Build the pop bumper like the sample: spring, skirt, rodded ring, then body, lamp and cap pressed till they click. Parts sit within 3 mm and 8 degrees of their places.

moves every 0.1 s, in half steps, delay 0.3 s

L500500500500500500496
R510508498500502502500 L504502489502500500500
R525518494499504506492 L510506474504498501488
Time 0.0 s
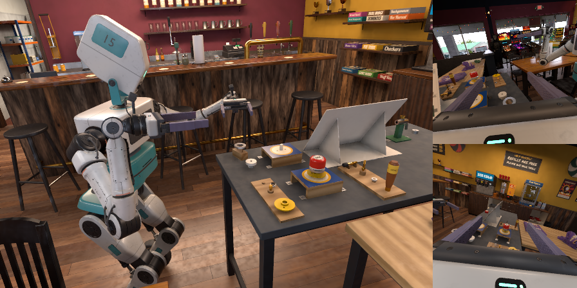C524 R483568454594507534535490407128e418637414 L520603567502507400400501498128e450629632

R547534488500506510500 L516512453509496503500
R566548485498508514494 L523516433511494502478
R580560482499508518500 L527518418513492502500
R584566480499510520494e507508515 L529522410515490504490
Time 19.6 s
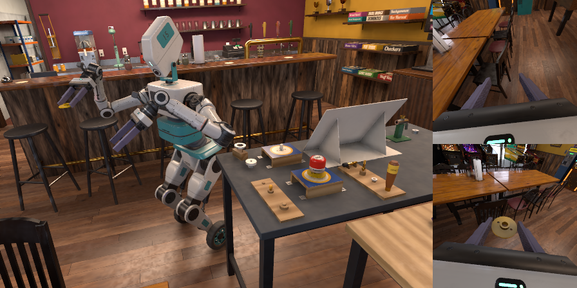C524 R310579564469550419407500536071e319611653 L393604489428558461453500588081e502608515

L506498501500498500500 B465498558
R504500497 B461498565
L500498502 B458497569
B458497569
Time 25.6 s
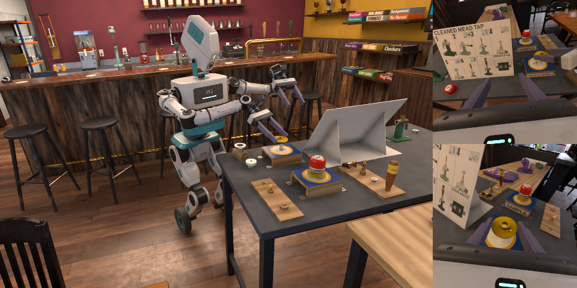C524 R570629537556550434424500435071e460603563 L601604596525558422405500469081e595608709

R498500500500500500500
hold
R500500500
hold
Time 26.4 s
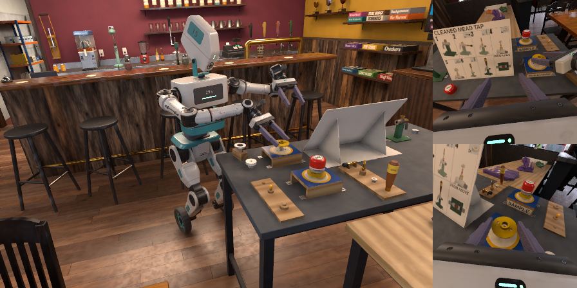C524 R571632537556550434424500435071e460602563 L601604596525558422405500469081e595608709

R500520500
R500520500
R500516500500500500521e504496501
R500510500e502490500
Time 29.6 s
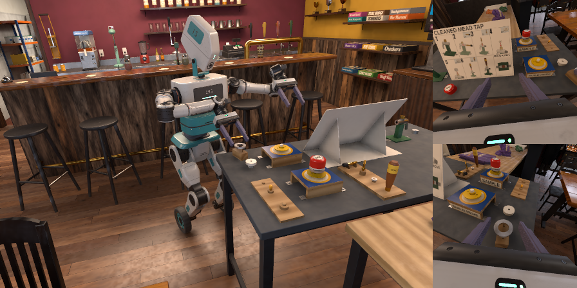C524 R521634550541557429413500450080e434591552 L601604596525558422405500469081e595608709

R503522495
R502514498
hold
hold
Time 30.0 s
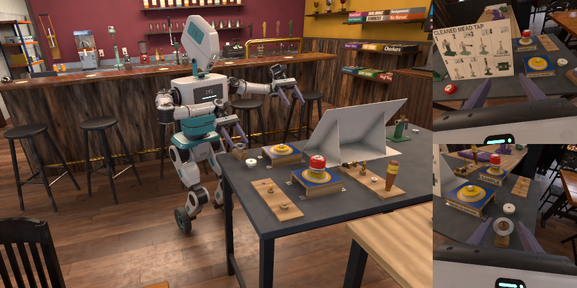C524 R522639549541558429413500450071e434593552 L601604596525558422405500469081e595608709

R500500500500500500494
hold
R500500500500500500494
hold
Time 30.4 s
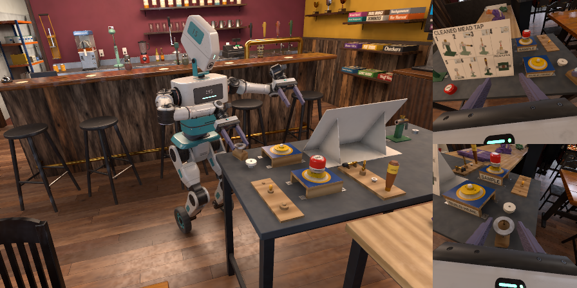C524 R522640549541558429413500450065e434594552 L601604596525558422405500469081e595608709

R500500500500500500494
hold
hold
hold
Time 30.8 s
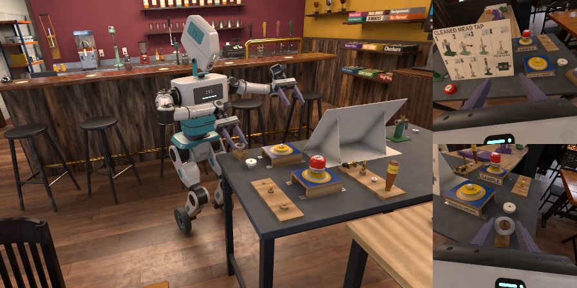C524 R522640549541558429413500450057e434594552 L601604596525558422405500469081e595608709

R500482500500500500494
R502462500
R506448499500496500500
R513444496500492500500
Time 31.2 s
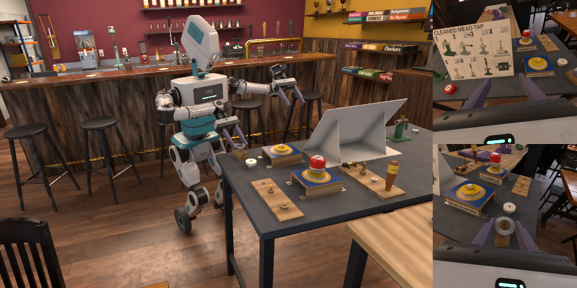C524 R522638549541557429413500450057e434593552 L601604596525558422405500469081e595608709

R529456493500480500500
R545472490500468500500
R553480489500464498500
R555480491500462498500e469490497
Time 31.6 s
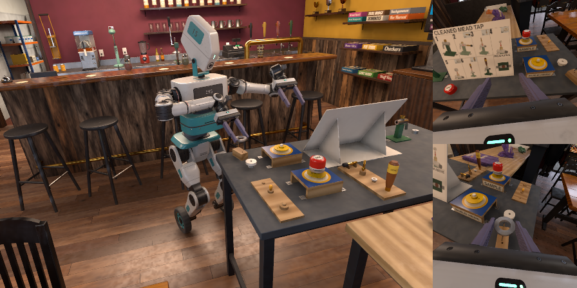C524 R525628548546558433418499443057e431588552 L601604596525558422405500469081e595608709

R553480491500462500500
R551482491500462500500
R551484491500462498500
R551486491500462498500
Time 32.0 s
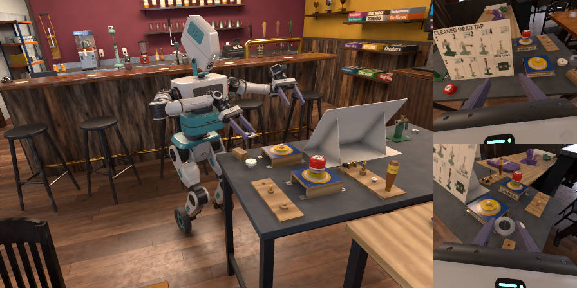C524 R537623545563558448437499423057e425586551 L601604596525558422405500469081e595608709

R551488491500462500500
R549490492498462500500
R549490492498464500500
R549492492500464500500
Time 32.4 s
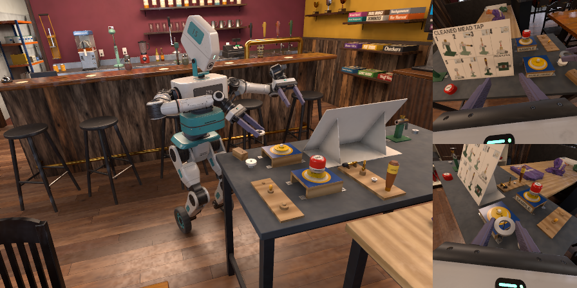C524 R550620543576558471465500406057e424586551 L601604596525558422405500469081e595608709

R550492494500462500500
R547494492498462498500
R547494492498462498500
R545498492498464500500
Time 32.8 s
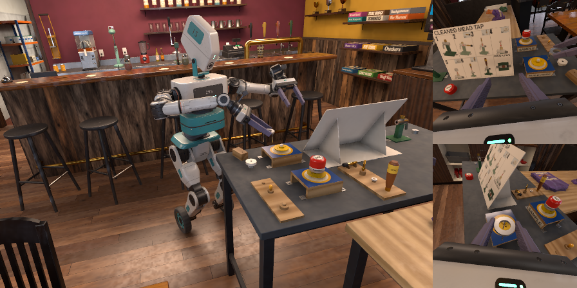C524 R561618541581558493492500400057e430587552 L601604596526558422405500469081e595608709

R541504493498466500500
R535512494498470498500
R522526496500482498500
R508534497
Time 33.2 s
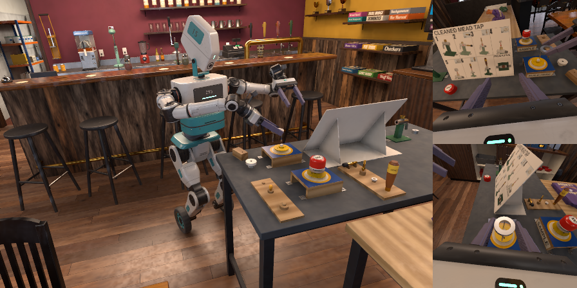C524 R569618539580558513517499401057e445593556 L601604596526558422405500469081e595608709

R500524498
hold
hold
hold
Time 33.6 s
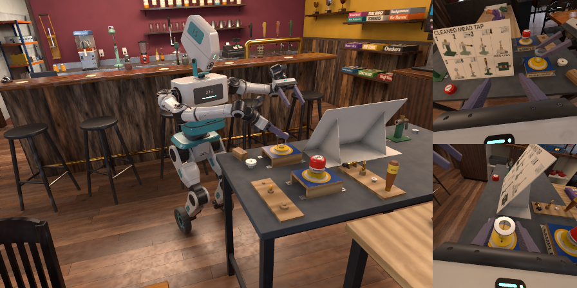C524 R572623539580557520524499403057e451596558 L601604596525558422405500469081e595608709

hold
R500502500
R502506500500502500500
R502512500
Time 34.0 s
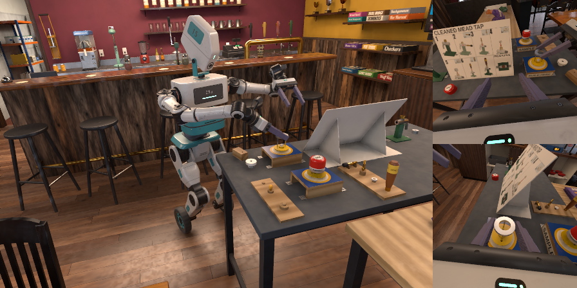C524 R572624539579558519524499403057e451596558 L601604596525558422405500469081e595608709

R500514500
R498514500
R500516500
R500518500
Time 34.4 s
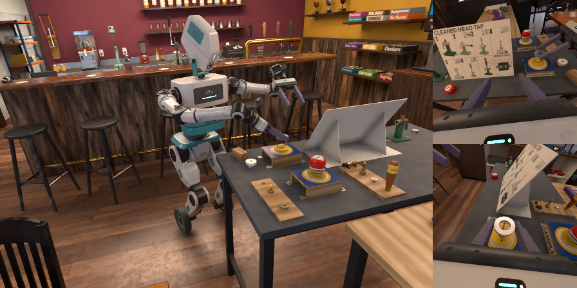C524 R572626539580558519523499403057e451597558 L601604596525558422405500469081e595608709

R500520500
R500522500
R500520500
R500516500
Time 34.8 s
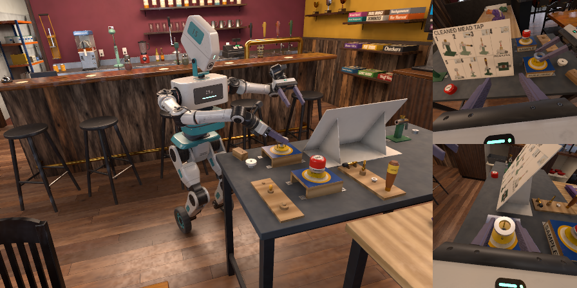C524 R572630539580558519523499403057e451600558 L601604596525558422405500469081e595608709

R500512500
R500510500500500500523
hold
hold
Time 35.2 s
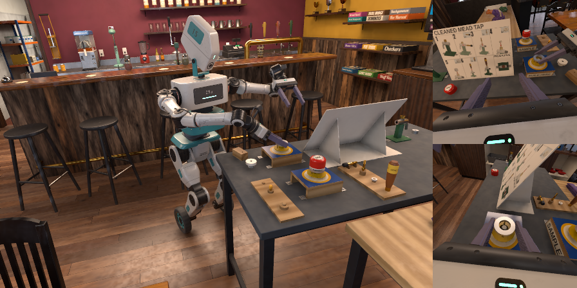C524 R572633539580558519523499403057e451602558 L601604596525558422405500469081e595608709

hold
hold
hold
hold
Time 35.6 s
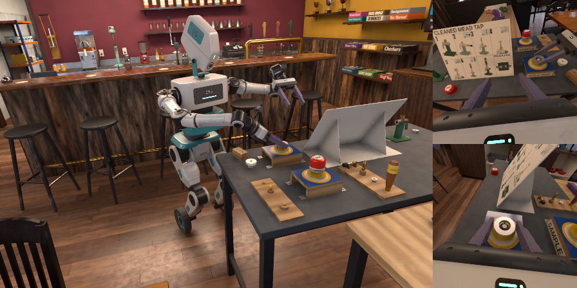C524 R572634539580558519523499403080e451602558 L601604596525558422405500469081e595608709

hold
R496484499
R489468496500502500500
R476464488500512500500
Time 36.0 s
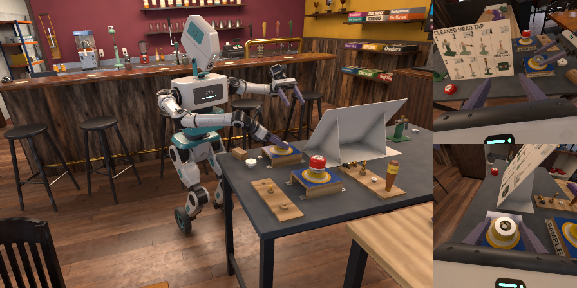C524 R572634539580558519523499403080e451602558 L601604596525558422405500469081e595608709

R460474482500522500497
R452488482500528500500
R450502480500532500500
R450508480500534500500
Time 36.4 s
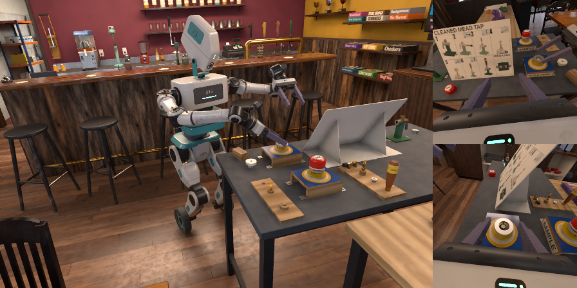C524 R567627537581558511514499401080e442598555 L601604596525558422405500469081e595608709

R450512480502534502500
R450514480502534500500e452470494
R448516480502536500497
R448518480502536500500
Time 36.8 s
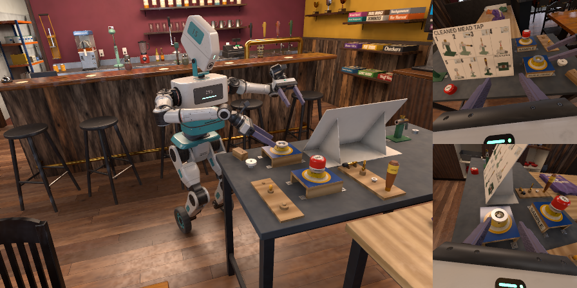C524 R554629532581558487486499401077e427593551 L601604596525558422405500469081e595608709

R448520480502534502500
R448520479502534500500
R448522479502536500500
R452528480500534500500e484512501
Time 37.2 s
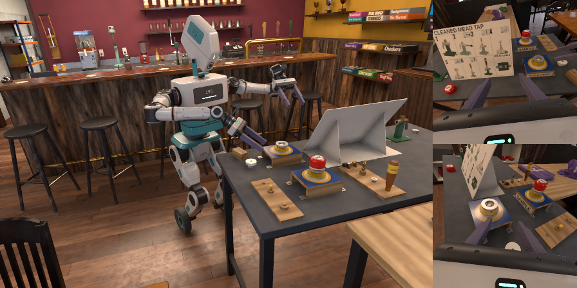C524 R543633528575558467460499408074e418591551 L601604596525558422405500469081e595608709

R459532483500528500497e492514501
R475534486500518500497
R491536493500508500497
R500524498500502500497
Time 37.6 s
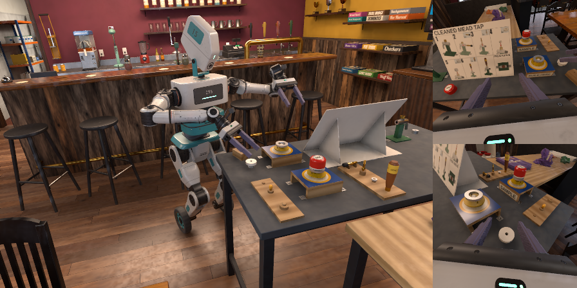C524 R533639524566557451441500420074e414595551 L601604596525558422405500469081e595609709

hold
hold
R500500500
hold
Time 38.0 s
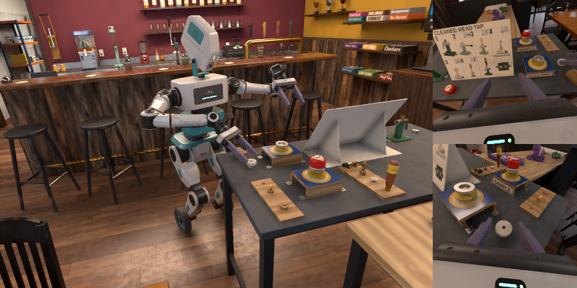C524 R532643523565557450439500421071e414598551 L601604596525558422405500469081e595609709

hold
R502508498500500500497
R504516497500500500492
R504520497
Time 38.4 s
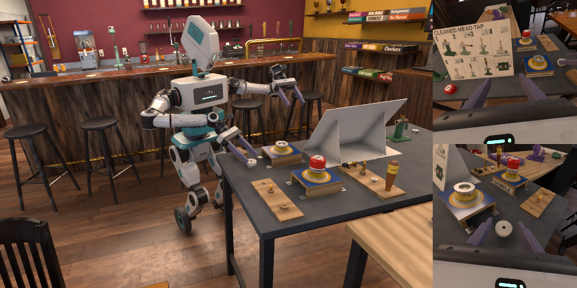C524 R532643523565557450439500421071e414598551 L601604596525558422405500469081e595609709

R504518499
R504510499
R502502500
hold
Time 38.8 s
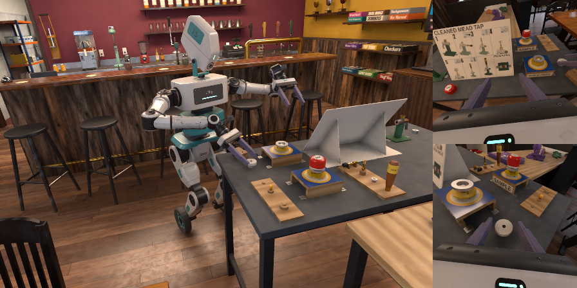C524 R533647523565557450439500421063e415600551 L601604596525558422405500469081e595609709

R500500500500500500460
R500500500500500500460
R500500500500500500490
R500500500500500500490
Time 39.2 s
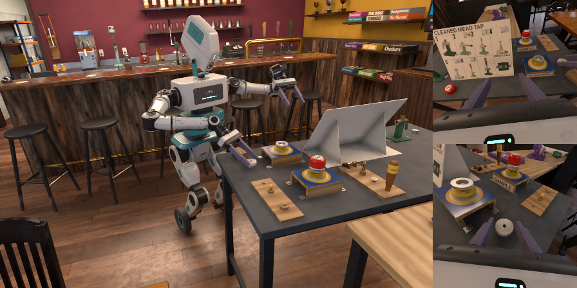C524 R533647523565557450439500421050e415600551 L601604596525558422405500469081e595609709

R500500500500500500490
hold
hold
hold
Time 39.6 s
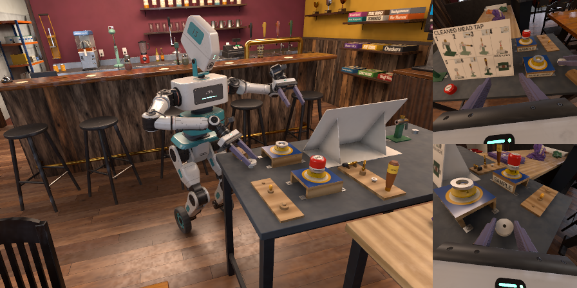C524 R533647523565557450439500421049e415600551 L601604596525558422405500469081e595609709

hold
R500484500
R500464500
R504442501e502464498
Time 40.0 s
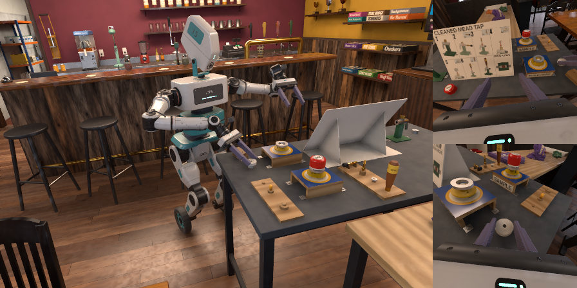C524 R533647523565557450439500421049e415601551 L601604596525558422405500469081e595609709

R511428504
R533426513
R556432521
R574448528
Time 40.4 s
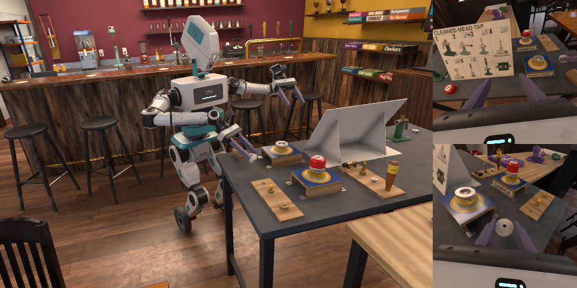C524 R534636523565557450439500421049e416594551 L601604596525558422405500469081e595608709

R585464532e587478512
R589474534e592478519
R589482532
R584488530
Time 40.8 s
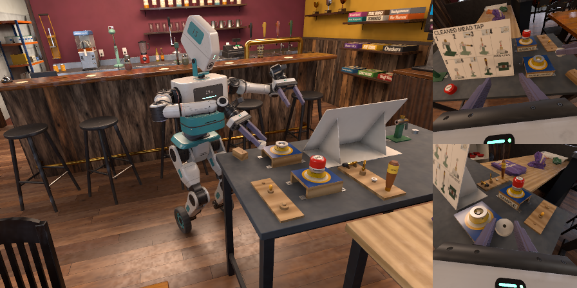C524 R552623529565557450439500421049e432588552 L601604596526558422405500469081e595608709

R574494528
R550508520
R526520510
R509516503
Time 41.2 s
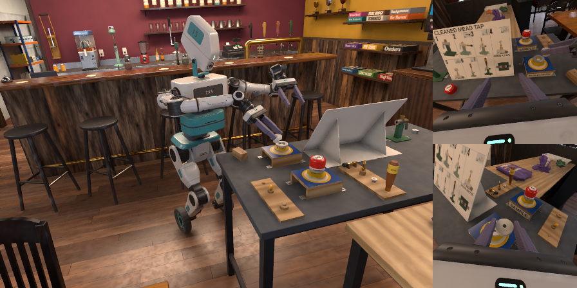C524 R568621535565558450439500421049e450586558 L601604596526558422405500469081e595609709

hold
hold
hold
R500502500
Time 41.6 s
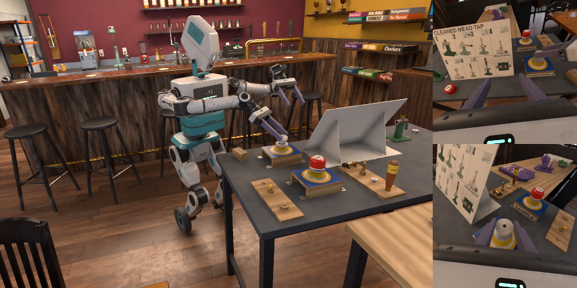C524 R572624536565557450439500421049e453588559 L601604596525558422405500469081e595609709

R500504500
R500506500
R500508500
R500508502
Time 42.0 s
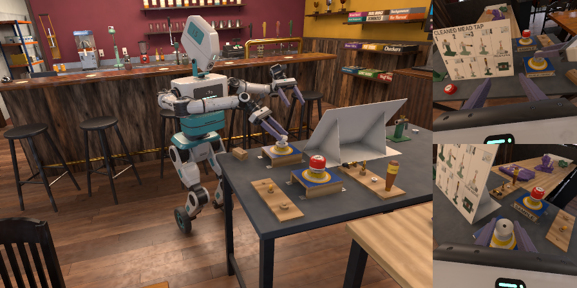C524 R572625536565557450439500421049e453588559 L601604596525558422405500469081e595609709

R498506502
R498504502
R500506500
R500506500
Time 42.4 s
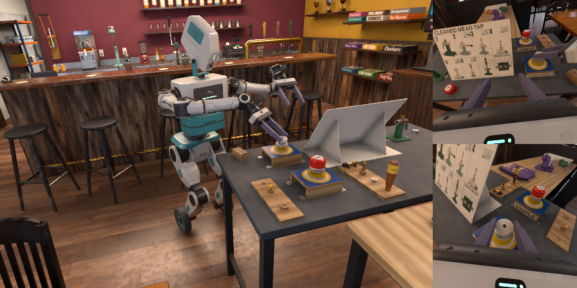C524 R572626537565557450439500421049e453589559 L601604596525558422405500469081e595609709

R500506500
R500508500
R500510498
R500506500
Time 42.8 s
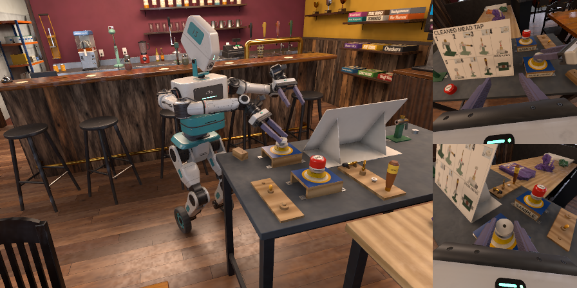C524 R571627537565557450439500421049e453590559 L601604596525558422405500469081e595609709

hold
hold
hold
R500510500502500502500
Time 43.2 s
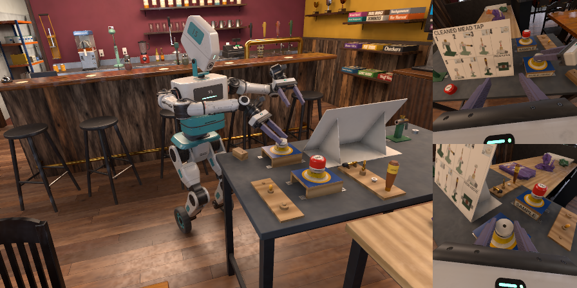C524 R571628537565557450439500421049e453590559 L601604596525558422405500469081e595609709

R500518500503500504500
R500526498503500506500
R500534498505500507500
R500540498
